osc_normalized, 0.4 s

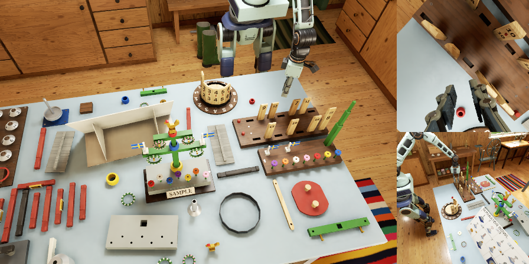R 579 -13 152, 1 -1 -100, 87 -49 1, 26. Base. Camera 1403 -585 1108, -57 12 -81, 20 98 0

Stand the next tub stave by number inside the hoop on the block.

[0.155, 0.311, -0.030, -0.011, 0.007, 0.654, 0.63, 0.000, 0.000, 0.000]
